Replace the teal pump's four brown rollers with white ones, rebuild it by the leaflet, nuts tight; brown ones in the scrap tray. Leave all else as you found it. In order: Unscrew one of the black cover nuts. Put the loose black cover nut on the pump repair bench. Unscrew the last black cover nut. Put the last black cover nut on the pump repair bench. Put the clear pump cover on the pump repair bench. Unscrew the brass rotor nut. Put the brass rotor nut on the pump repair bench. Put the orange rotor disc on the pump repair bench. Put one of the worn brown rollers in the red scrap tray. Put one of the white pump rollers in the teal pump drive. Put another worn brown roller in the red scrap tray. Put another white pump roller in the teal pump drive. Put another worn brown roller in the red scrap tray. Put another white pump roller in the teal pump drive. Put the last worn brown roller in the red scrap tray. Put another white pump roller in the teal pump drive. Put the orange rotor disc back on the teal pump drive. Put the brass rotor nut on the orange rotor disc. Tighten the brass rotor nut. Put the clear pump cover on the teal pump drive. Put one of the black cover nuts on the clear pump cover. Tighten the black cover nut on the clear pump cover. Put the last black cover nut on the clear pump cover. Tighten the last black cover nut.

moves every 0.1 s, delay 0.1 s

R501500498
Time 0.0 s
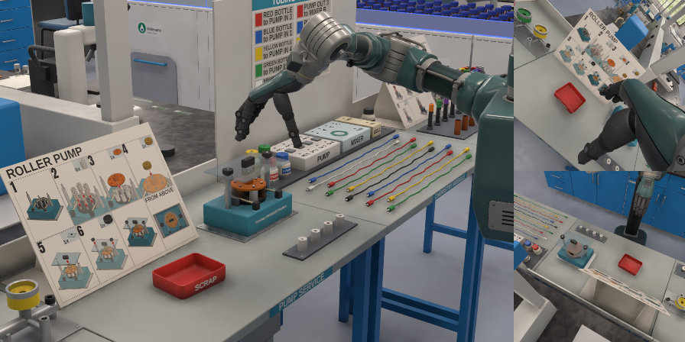C520 R507612601500600500408500540096t515488623i521606624m504606625r487607622l472604602e572587660

R501497499
R501492499e500493501
R500483499e500484500
R500476498e500477500
R501471498e500474499
R501471498e500475500
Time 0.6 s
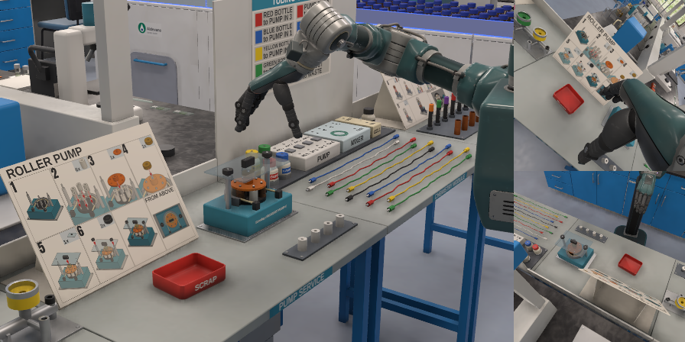C520 R506605601500600499408500540096t515488623i521606624m504606625r487607622l472604602e572578660

R501474498e500476500
R500476498e500477500
R500478498e501478501
R501479498e501479501
R501479499e501480501
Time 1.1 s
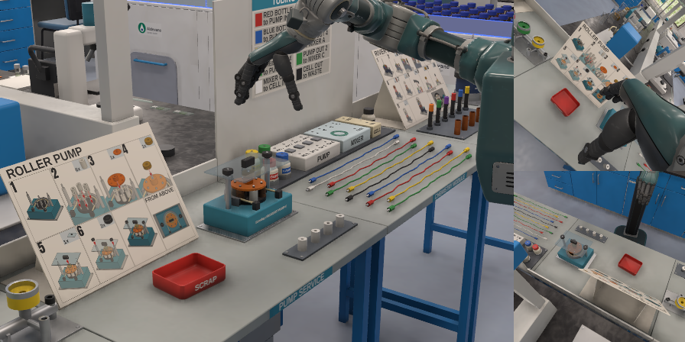C520 R506593601500600499408500540096t515488623i521606624m504606625r487607622l472604602e572568659

R501482499e500482501
R501489499e500488501
hold
hold
R500500498
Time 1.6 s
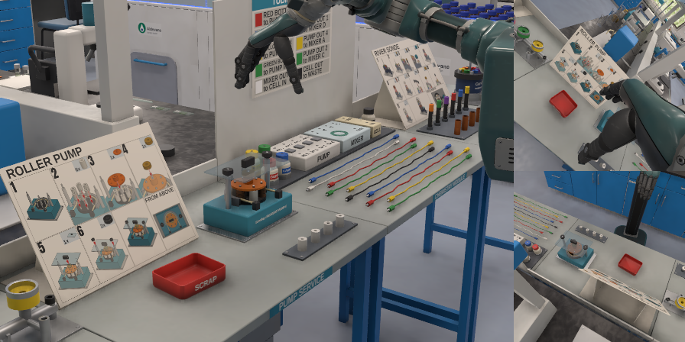C520 R507587601500600500408500540096t515488623i521606624m504606625r487607622l472604602e572561660

hold
hold
B501500500
B505497497
B514493492
B524488486
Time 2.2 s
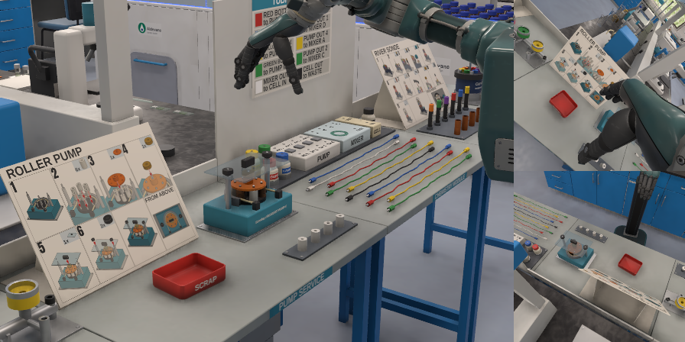C520 R506586602500600500408500540096t515488623i521606624m504606625r487607622l472604602e571561662

B533483482
B540479478
B546476475
B550474472
B551473471
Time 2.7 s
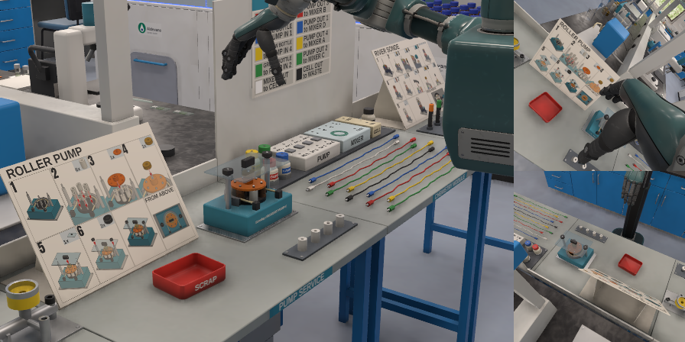C520 R498587624500600500411500546096t515488623i521606624m504606625r487607622l472604602e567561678

B551473472
B548475473
B544477476
B538481479
B531485483
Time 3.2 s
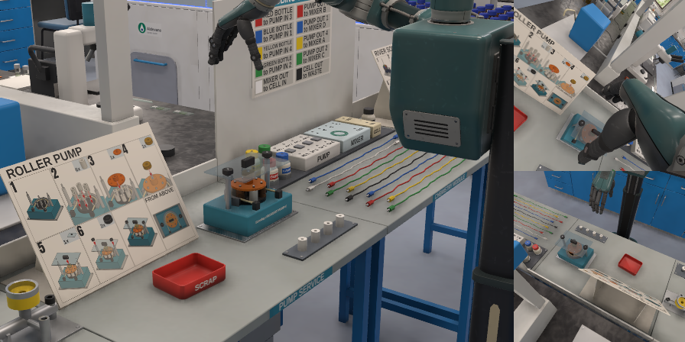C520 R488587661500600499416500555096t515488623i521606624m504606625r487607622l472604602e562561709

B522489487
B512494493
hold
hold
hold
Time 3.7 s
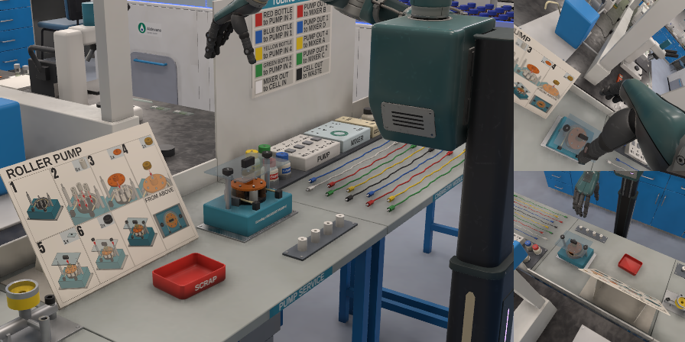C520 R486587672500600499418500557096t515488623i521606624m504606625r487607622l472604602e561561716

hold
hold
hold
hold
hold
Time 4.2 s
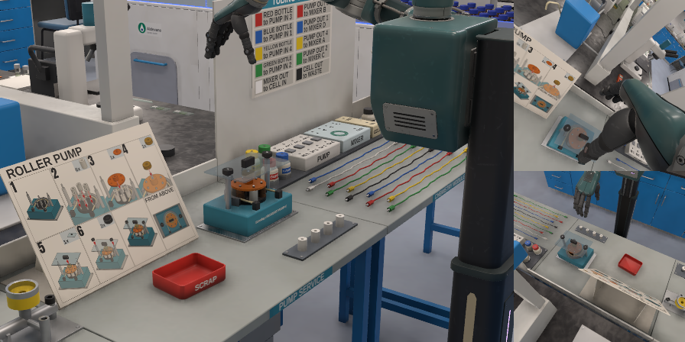C520 R486587671500600499418500557096t515488623i521606624m504606625r487607622l472604602e562561716

hold
Rm500499500
R500500499i498500500m500485500r500492501l500499501
Ri496500500m500453485r500462496l502480507
Ri495500500m501445465r502437471l505448498
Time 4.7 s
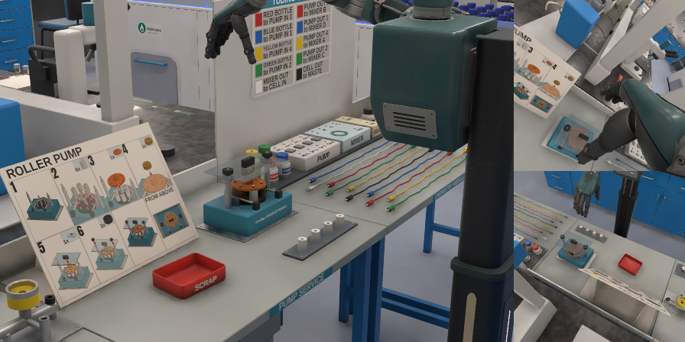C520 R486587671500600500418500557096t515488623i520606624m504597625r487601622l472603603e561561716

Rm502458453r502446450l507437471
Ri498500500m502482464r502473451l505458452
Rr501495473l502486464
Rl500500482
Rr500501497l500501495
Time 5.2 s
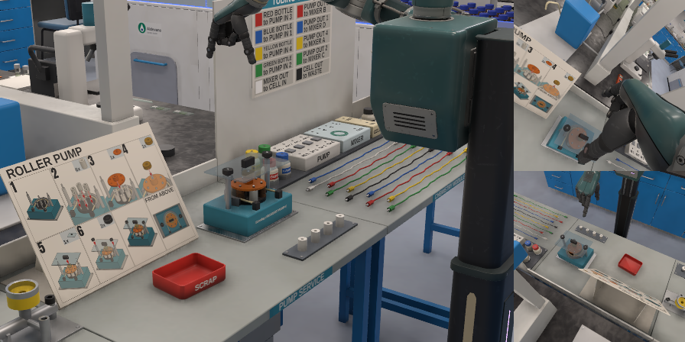C520 R486587671500600500418500557072t515488623i516605624m506544575r490540568l478538564e561561716

Rr500500498l500501497
R500501496498500500500r500500499
R500504492495500500500l501500499
R500508487492500500500e502504502
R501511482488500499500e502505502
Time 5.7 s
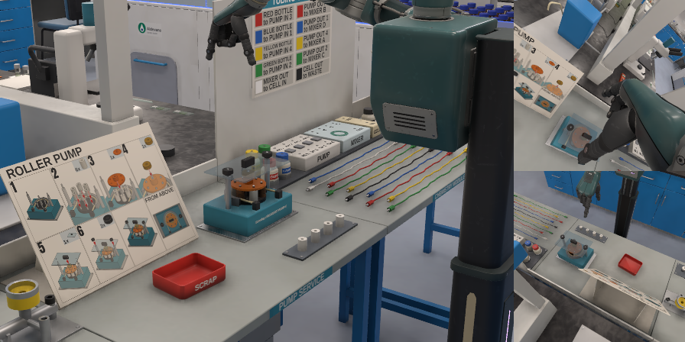C520 R486588670500600495418503557072t515488623i516605624m506543575r490540566l478539560e561562716

R502512477484500499500e503508503
R502513473479500498500e503511503
R503513468475502497500e504513504
R504513464471503496500e503515503
R506510459468505495500e504518504
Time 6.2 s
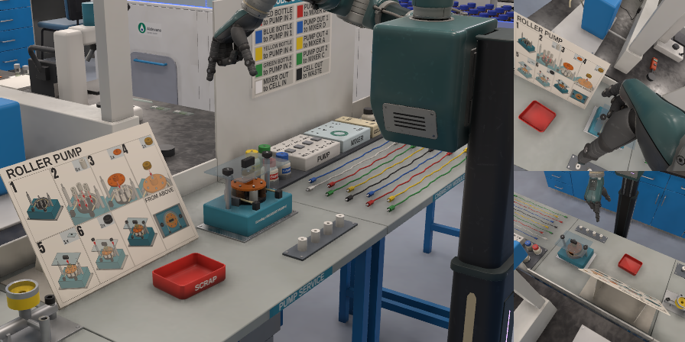C520 R487594656503593462419525554072t515488623i516606624m506543575r490540566l479539560e563566717

R507505456464507493500e505518504
R508499455460509491500e507520504
R508492456456511488500e510520506
R506485459453514485500e510523505
R503477464451516481500e511523505
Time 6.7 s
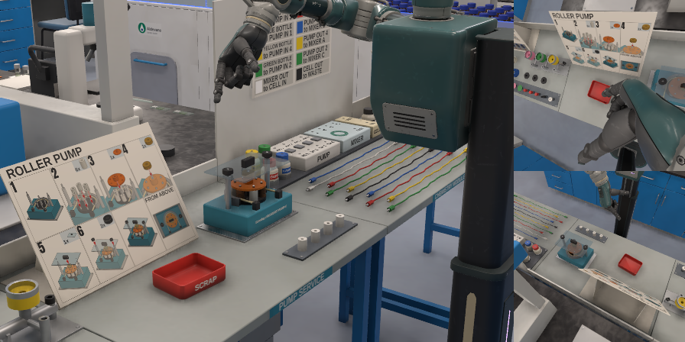C520 R490592633505548413434567533072t515488623i515606624m506543575r490540566l479539560e565574719

R499471471448518477500e511524504
R494466481446520473500e513525504
R488465494445521468500e513527503
R482466507443522464500e514527502
R476471519442522460500e514527501
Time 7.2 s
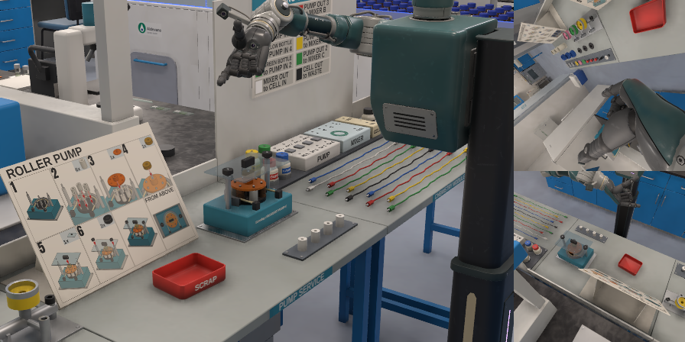C520 R485572625469458415481591463072t515488623i515606624m506543575r490540566l479539560e571588721

R473479529441521456500e514526500
R471489537439520453500e513524499
R471500540437518451500
R473511542436517449500
R477521539435515449500
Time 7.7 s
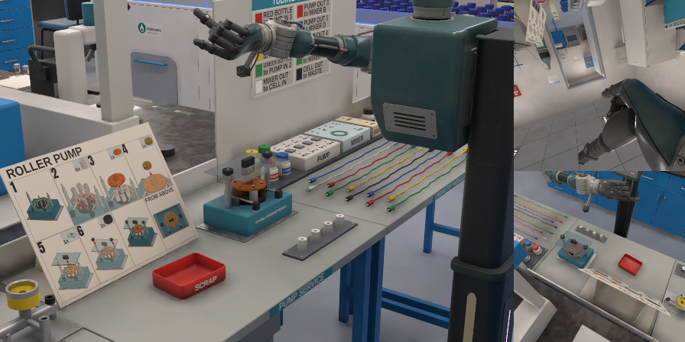C520 R470566644413454482507525403072t515488623i515606624m506543575r490540566l479539560e576596721

R482527534436515452500
R487531527440515456500e502517495
R491533522447516460500e498511495
R495532519454518465500e496508496
R498532518460520469500e494507495
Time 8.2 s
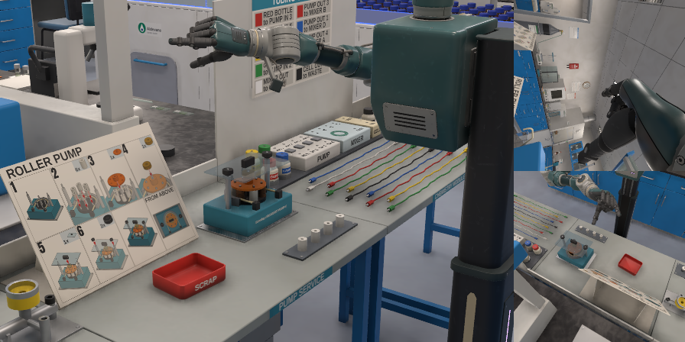C520 R462586662410541515460435435072t515488623i515606624m506543575r490540566l479539560e578605719

R501530517466521472500e492505495
R504529517472522474500e492503496
R508528516477522476500
R511525515481522478500
R513523514484521479500
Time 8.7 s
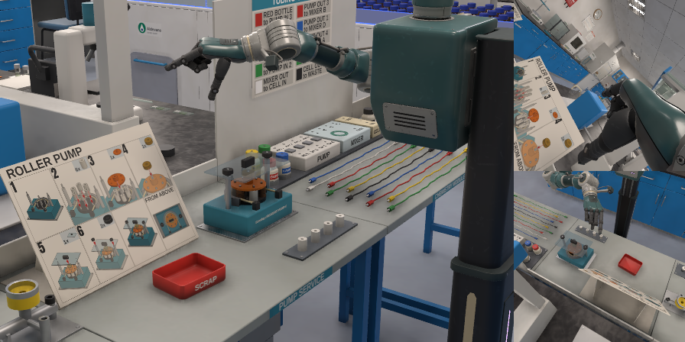C520 R465603671443581512418444490072t515488623i515606624m506543575r490540566l479539560e574607717

R515521513486521481500
R517519511488520482500
R519517509490519483500
R519514508491518485500
R519512506493517486500
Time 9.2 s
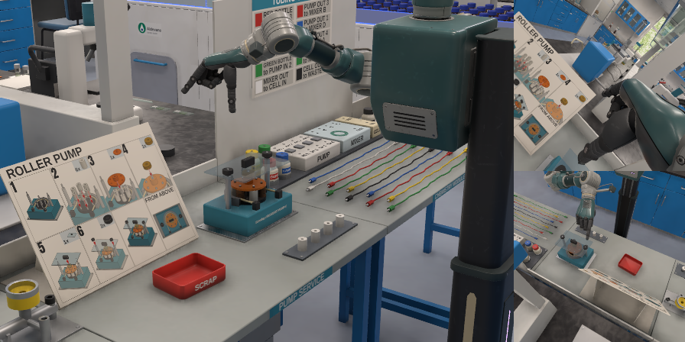C520 R475613677473596506408473529072t515488623i515606624m506543575r490540566l479539560e570607715

R519511505494515487500
R518508504495514489500
R517506503496512490500
R515504502497510491500
R512503501498508492500
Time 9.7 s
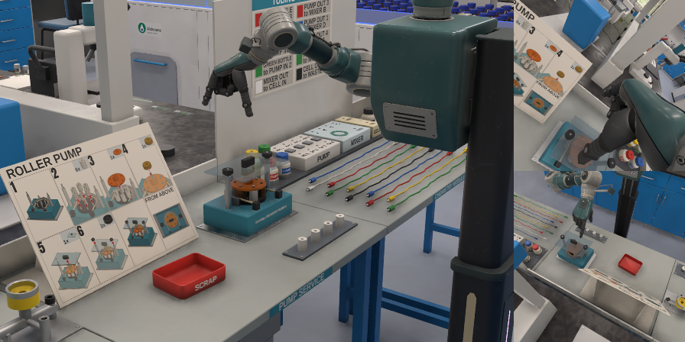C520 R484617679493600501414493551072t515488623i515606624m506543575r490540566l479539560e567607714

R510503501499507494500
R508502500499505496500
R505500499500503497500
R503500499
hold
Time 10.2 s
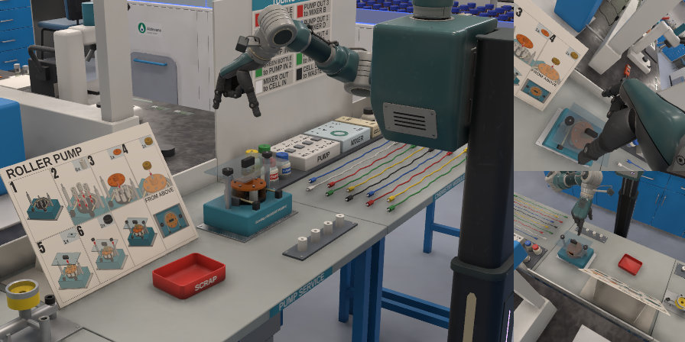C520 R488618680500600500419500558072t515488623i515606624m506543575r490540566l479539560e566607713

hold
R500499498
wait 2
R500500499500501500500
R500501499500504500500t500505501i500495501
R499505499500509500500t500511501i500490501e497495501
R498509498500514500500t500512501i500489501e494491501
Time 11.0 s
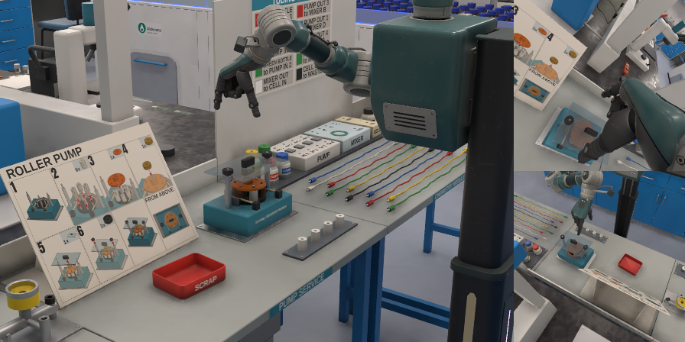C520 R488619680500600500422500562064t515493624i516600625m506543575r490540566l479539560e565606713

R498511499501517500500t500513500i500487500e492489500
R498511499501519500500t500512500i500486500e490489499
R498512499500520500500t500513500i500487500e489490498
R497512499500520500500t500514500i500487500e487490496
R497512499500519500500t500512500i500494500e488492495
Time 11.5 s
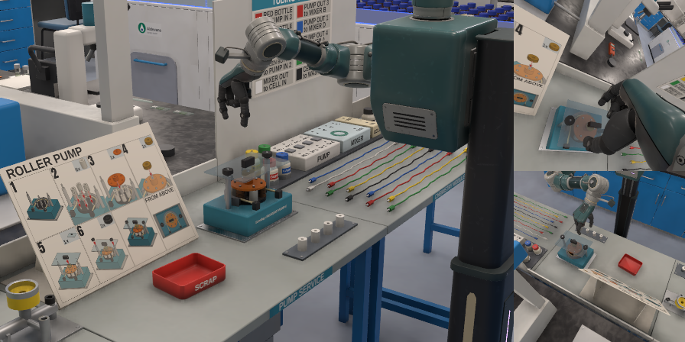C520 R487625680500600500443500582037t515511624i516581625m506543575r490540566l479539560e561602712

R498511499501519500500t500503500i500495500e488486497
R498512499500519500500t500501500i500497500e488481498
R498511500501519500500t500498500i499500500e487477498
R497511500500519500500t501512498i501489498m500500498r500501498l500500499e486478496
R498512499500520500500t500502500i500499500m500500499r500501500l500501500e485480494
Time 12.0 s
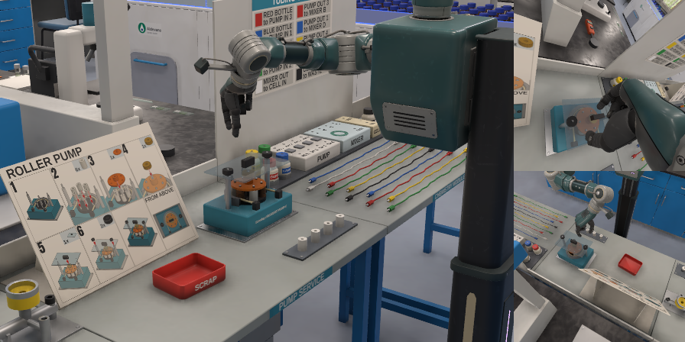C520 R485631681500600500473500596026t515518624i515575625m506543575r490540566l479539560e555594711

R498512499500520500500t501509499i501491499m500500499r500500499l500500499e486483493
R498512499501519500500t499496501i499504501m500500501r500500501l500500501e486488491
R497512500501519500500e486490490
R497512499500519500500e487492490
R498512499500519501500e488495490
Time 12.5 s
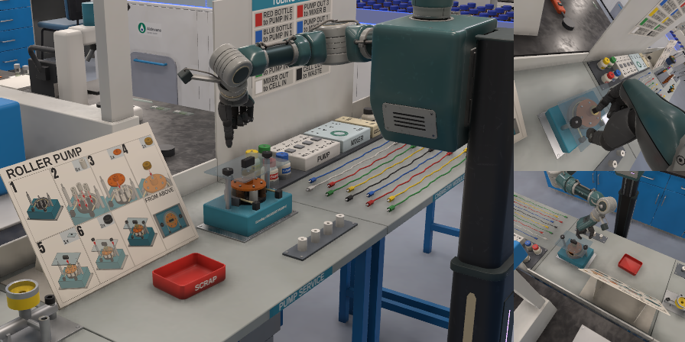C520 R484638681500600500507500600022t515521624i515572625m506543574r490540566l478539560e548587707

R498514499500519501500e488498489
R498516499500519500500e489500489
R498516499500517500500e489500489
R499517499500513500500e491499491
R499513500500508500500e494497494
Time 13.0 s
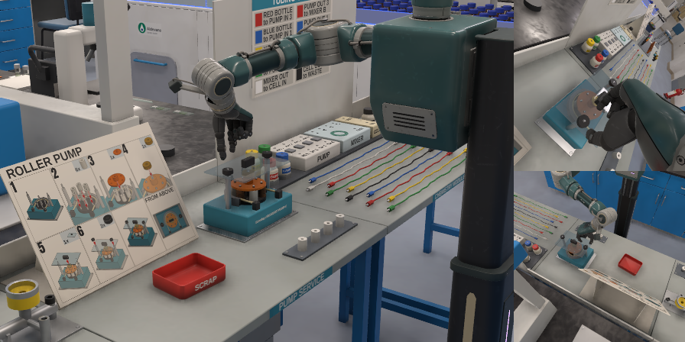C520 R482645681500600500538500593023t515520625i515573625m506543574r490540566l478539560e542585701

R500507499500504500500e496499496
Re498500498
hold
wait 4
R501499497
hold
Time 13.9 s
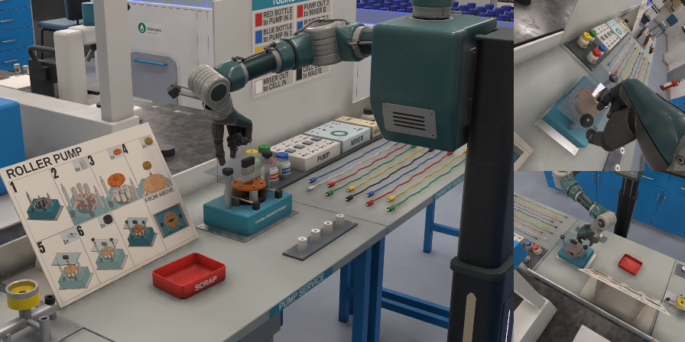C520 R482648681500600500543500591023t515520625i515573625m506543574r490540566l478539560e541585700

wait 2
R500500499
R499501500
R498503502e497495498
R498504502e497493498
R499504500e496494497
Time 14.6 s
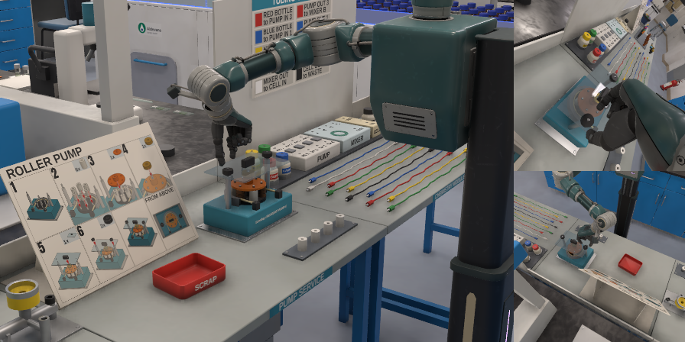C520 R482649681500600500542500591023t515520625i515573625m506543574r490540566l478539560e540584700

R500504498e498498498
R500504498
R500505499
R500505499
R500505499
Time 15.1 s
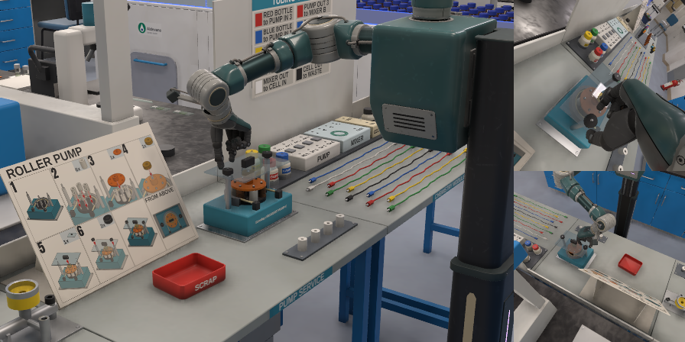C520 R482651682500600500542500591023t515520625i515573625m506543574r490540566l478539560e540583699

R501505499
R501505498
R501505498
R500505498
R500505499
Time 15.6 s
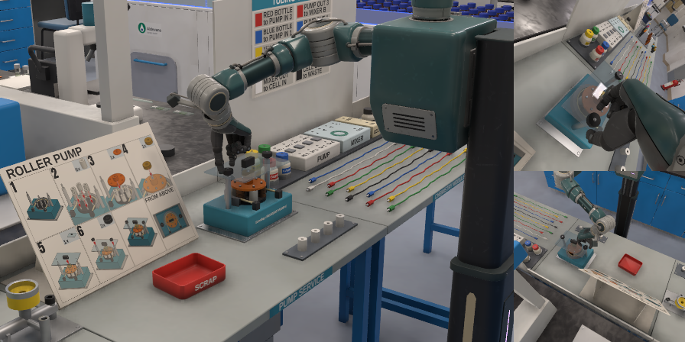C520 R482654682500600500542500591023t515520625i515573625m506543574r490540566l478539560e540585699

R500505499
R501505499
R501505498
R500505498
R500499499
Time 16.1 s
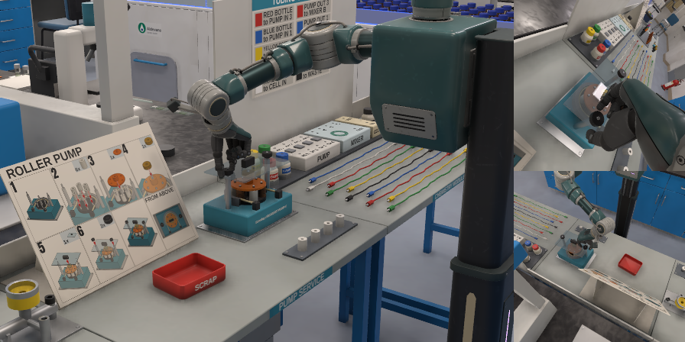C520 R482657682500600500542500591023t515520625i515573625m506543574r490540566l478539560e540586698

hold
hold
R501500498
hold
hold
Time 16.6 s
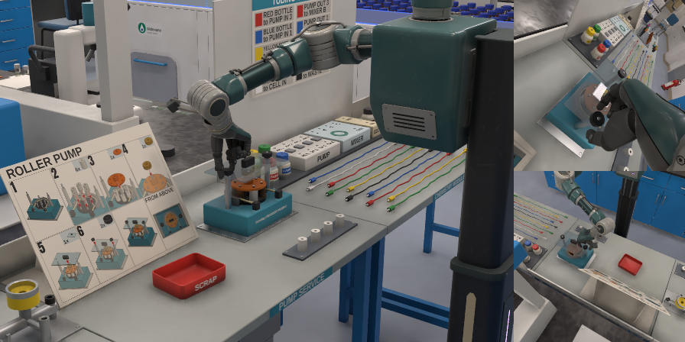C520 R482657682500600500543500591023t515520625i515573625m506543574r490540566l478539560e540586698

hold
R501499499
R501498499t500504500i500498500
R501498499t500507500i500492500
Ri500490500
Rt500506500i500495500
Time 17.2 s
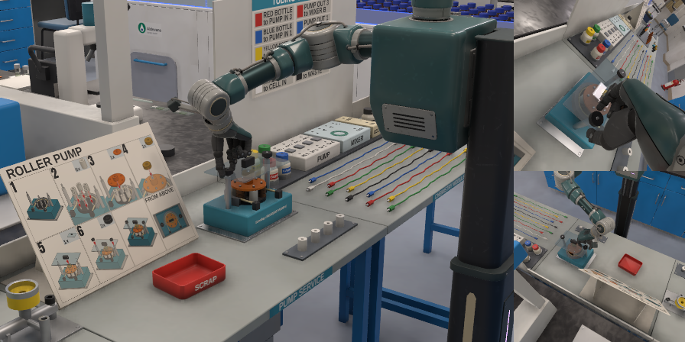C520 R482656682500600500543500591019t515523625i515571625m506543574r490540566l478539560e540586699

Rt500505500i500496500
Rt500502499i500496499l501500499
Rt500507498i501491498m500500498r500500498l501500498
Rt501512496i502485495m500500497r500500497l501500497
Rt501514496i502484495m500500497
Rt502515496i503484495m500500497r500500497l501500497
Rm500500497r500500497
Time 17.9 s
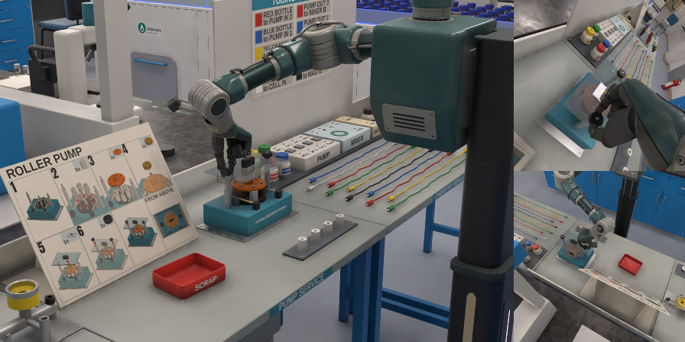C520 R482656682500600500543500591010t515529624i515564625m506544572r490540564l479539557e540586699

Rm500500497l500500498
Rm500500497r500500497l500500498
hold
R500499498500488500500m500500497r500501497l500501498
R500499499500466500500
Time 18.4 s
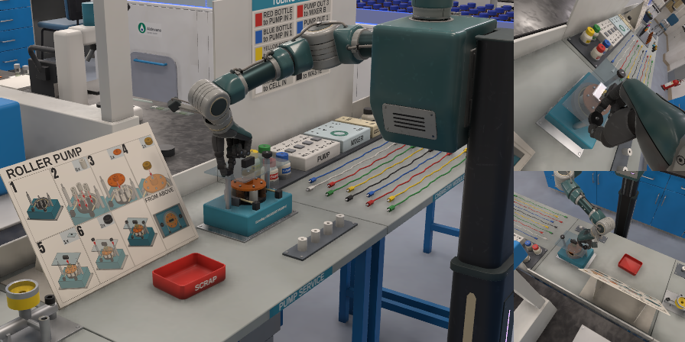C520 R482656682500600500543500591009t515529624i516564625m507544567r490540560l479539554e540586699

R500499499500447500500m500500497r500501498l500501498e520480523
R501499499500440500500
R501499499500440500500e532478529
R500500499499440500500m500501499r499501499l500501499
R500500498499440500500e539483527
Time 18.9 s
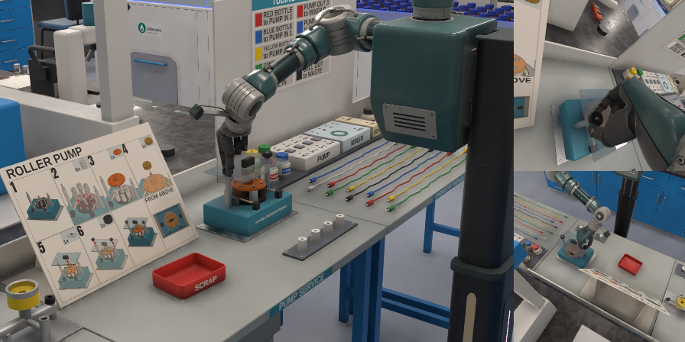C520 R482656682500600500454500589009t516529624i516564625m507544564r490541557l479540552e554576712

R500500498499440500500
R501500498499442500500m500501499r500502499
R501501498499444500500e528483513
R501500498499451500500
R501500498499464500500
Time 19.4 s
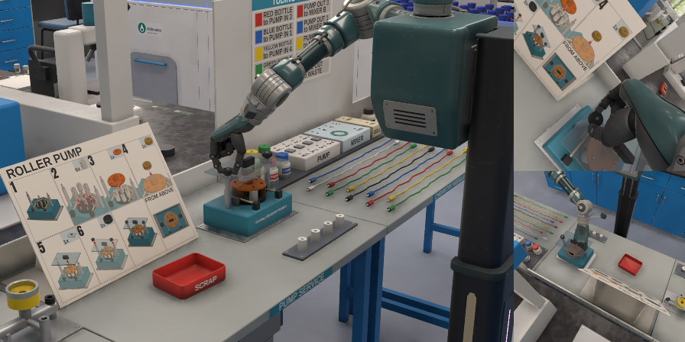C520 R482656682500600500400500509010t516530624i516564625m507545562r490543556l478541551e568567720

R500500498499476500500e495476494
R501500498499481500500
R501500498500482500500e487479489
R500500499500483500500e494495496
R500500498500483500500
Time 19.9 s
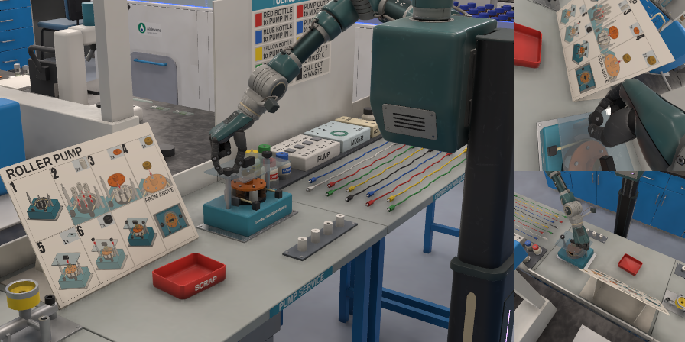C520 R482656682500600500404500471010t516530624i516564625m507545562r490543556l478541551e565558717

R500500497500480500500
R501501497500474500500e522558517
R501500497500469500500
R501500498500467500500e506558502
R501500498500459500500
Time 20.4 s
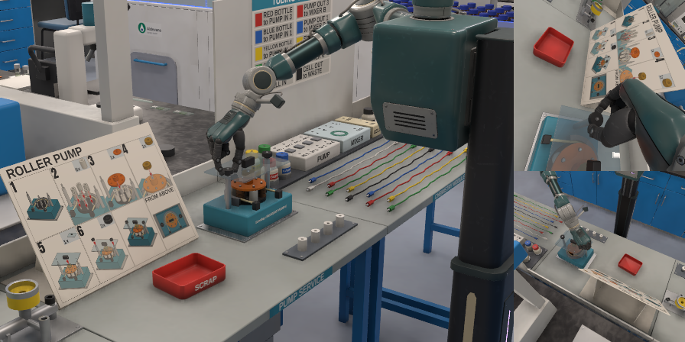C520 R482656682500600500426500432011t516529624i516563625m507545562r490543556l478541551e571580722

R501500499500449500500
R501500498500441499500
R500500498500439499500
R500499498500439499500
R500499499500440500500t500514496i502487496e449499460
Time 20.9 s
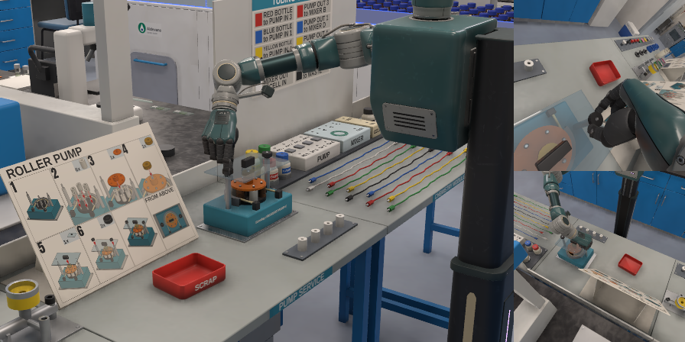C520 R482656682500600500498500400011t516529624i516563625m507545562r490543556l478541551e558591714

R501499499500449500500t499506498i500494498
R500499499501463499500t499500500i500501500
R500499499502494499500t499499500
R500500499502528500500t499499500i500502500e519500517
R502500500502552500500t499498500i500502500
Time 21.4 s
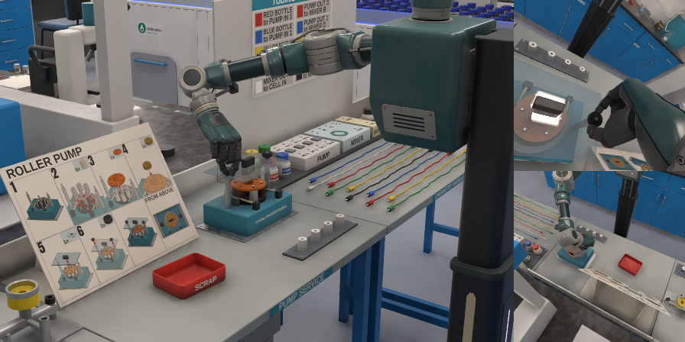C520 R482656681500600499557499418014t516527625i516565625m507545562r490543556l478541551e545591703

R502500500501559500500t500497500i500504500e546501537
R501500499501560500500t501497500
R500500498501560501500t500498500m500499503r500498502l500499501e548494530
R500500498501556501500i500502500m500498507r500499503l500499503
R500499499500550502500t499500500m500499508r500498507l501497504e532479518
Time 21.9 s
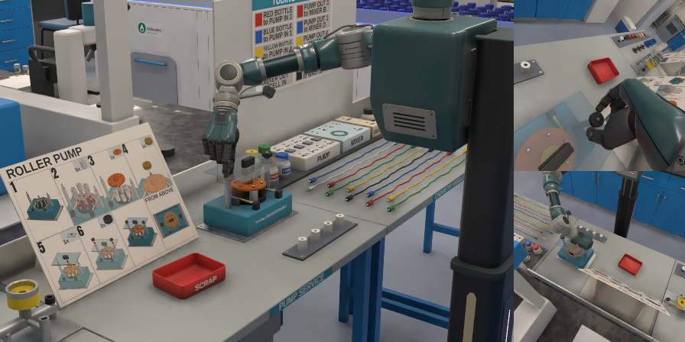C520 R482656682501600500463501407019t516523625i516569625m507545564r490542557l478541552e568589719

R500499499500545502500i499501500m500499507r500500505l501499505
R500499499501538501500m500500505r500499502e511470507
R500499498500531501500m500500502r500500502l500500502
R499499498500527501500m500500502r500500502l500500502e497472499
R500499498500526500500r500500502
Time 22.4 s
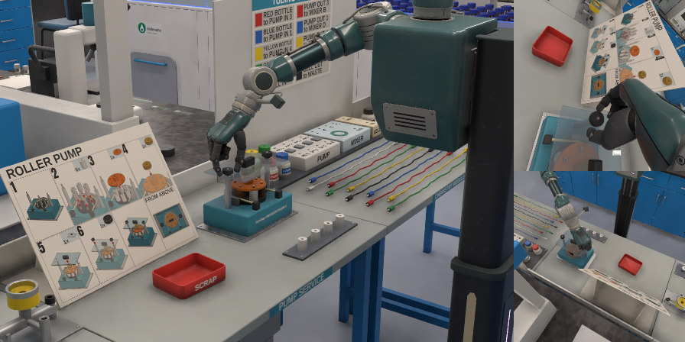C520 R482656682500600500413500451019t515523625i515570625m507543573r490541563l478539557e573575723

R501499498500527500500r500500502l501500502
R501499498500530500500
R501500498501532500500
R500499499501533500500r500499501e496516499
R499499499501541500500
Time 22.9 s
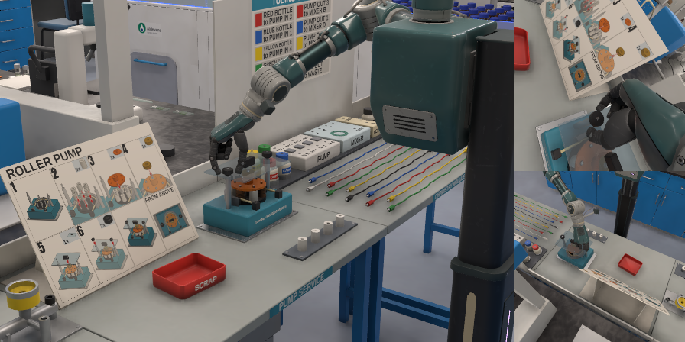C520 R482656682500600500400500498018t515523625i515570625m507543574r490541565l479539559e572575722

R499499499501551501500e478517490
R499500498501558501500
R499499498501559501500e461516478
R500500498501559500500
R500500498501559499500e460516471
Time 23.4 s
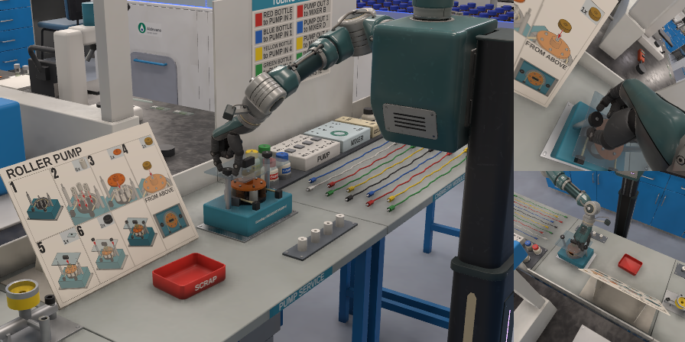C520 R482656682499600499437500577018t515523625i515570625m507543574r490540566l479539559e557584714

R501500498501560499500
R501500498501559499500t500502500i500499500e464510468
R501500498500552499500t500506500i500495500e472505473
R500499499500542499500
R501499499500526499500t500505500i500495500
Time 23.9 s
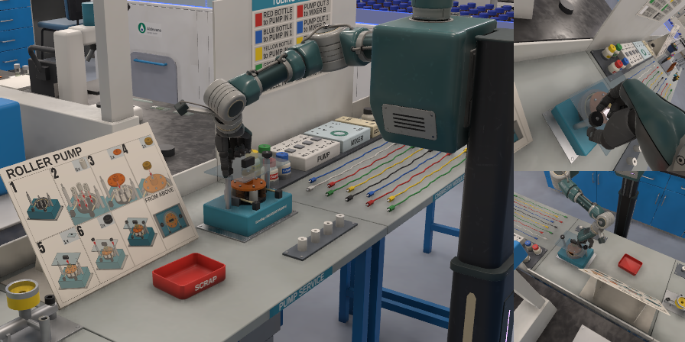C520 R482656682499600500520500598016t515525625i515569625m507543574r490540566l479539559e544589703

Rt500501500i500498500
R501500498t500506498i501493498m499500499r500500499l500500499
R501500498500500500500t501512496i502488496m500500497r500500497l500500497
Rt501515495i502485495
Ri502486496m500500497r500500497
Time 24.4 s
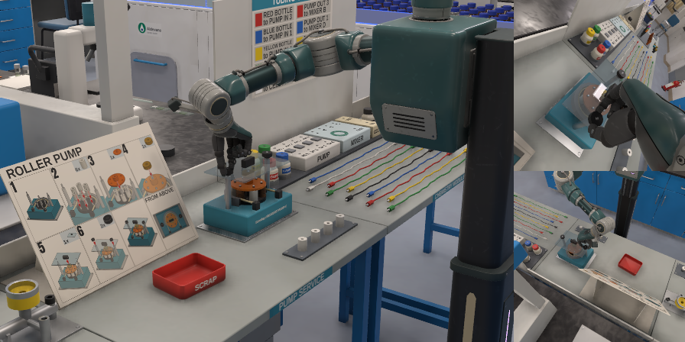C520 R482656682500600500542500591009t515530624i515565625m506543572r490540564l479539558e541591699

R500499498500491500500m500500497r500500497l501501497
R500499499500470500500t501514496m500500497e509486513
R500499499500451500500i502485496m500500497r500500497
R501500499500442500500m500500497r500500497l500500498
R501500499500440500500e533481530
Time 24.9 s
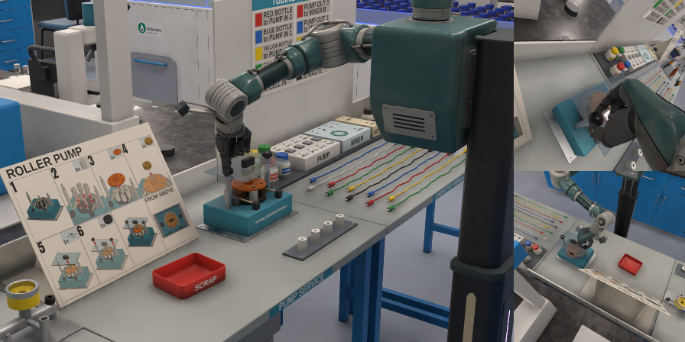C520 R482656682500600500497500600009t515530624i515565625m507543567r490540560l479540554e545586704

R500500499499440500500m500500497r500501498l500500498
R500500498499440500500e540482528
R500501498499440500500
R501501498499441500500m500501499r499501499l500501499e537485520
R501501498499445500500
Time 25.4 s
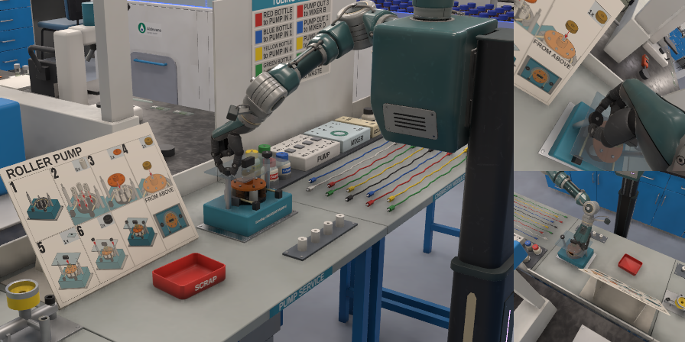C520 R482656682500600500408500539009t516530624i515565625m507544564r490541557l479540552e566576720

R501501498499450500500
R501501498499460500500m500501499r500501499l500501499e504472500
R500501498499471500500
R500501498499478500500
R500500499499480500500
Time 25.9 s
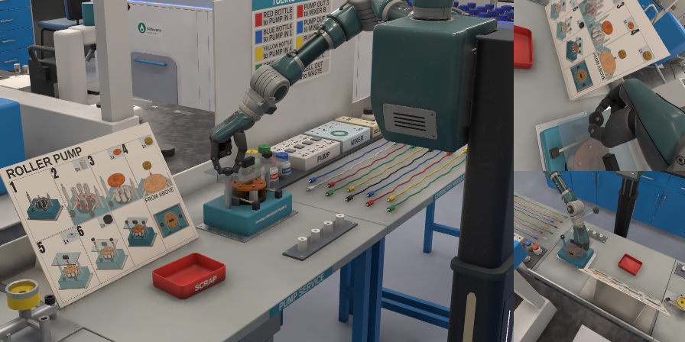C520 R482656682500600500402500479010t515530624i515564625m507545563r490542556l478542551e569566721

R500501499500481500500
R500501498500480500500e507521506
R500501498500475499500e514545511
R500501498500471499500
R501501498500468499500e508554503
